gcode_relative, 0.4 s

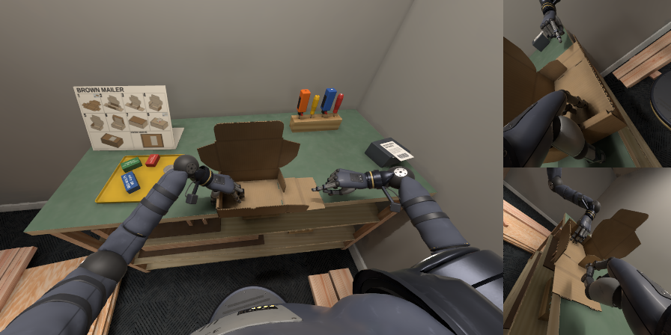R 406 -384 925, 26 37 -89, 33 84 44, 0, tips 33 78 94, 29 107 124, 5 40 64, -10 37 60, -22 37 56. L 474 2 898, 1 4 -100, 9 99 4, 89, tips 15 2 125, 21 -98 126, 5 -106 124, -13 -98 122, -28 -99 105. Base. Head -13 49. Camera 123 -17 1476, 64 -15 -75, -23 -97 0

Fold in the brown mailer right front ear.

T1 G91 G1 X-59.0 Y19.0 Z-33.8 A4.3 B-2.0 C-3.3 S0.0
T1 M100 (index) -0.3 -1.0 -0.7
T2 G91 G1 X0.0 Y0.0 Z0.0 A0.0 B0.0 C0.0 S74.5
